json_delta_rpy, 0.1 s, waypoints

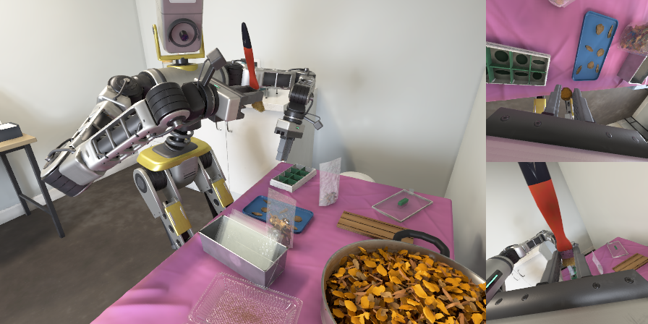R 443 -119 397, 5 100 -7, 97 -7 -25, 25. L 363 122 136, -6 -35 -94, 5 -94 35, 23. Base. Camera 845 -591 520, -62 66 -42, 74 67 -4

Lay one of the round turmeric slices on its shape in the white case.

{"right": {"position": {"x": 0.0, "y": 0.3, "z": 0.1}, "rotation": {"roll": 0.2, "pitch": -0.1, "yaw": 0.0}, "grip": 0.14}, "left": {"position": {"x": -28.7, "y": 38.0, "z": -74.2}, "rotation": {"roll": 18.6, "pitch": -3.3, "yaw": -1.9}, "grip": 0.19}, "base": {"forward": 0.1, "left": 0.0, "turn_left": 0.0}}
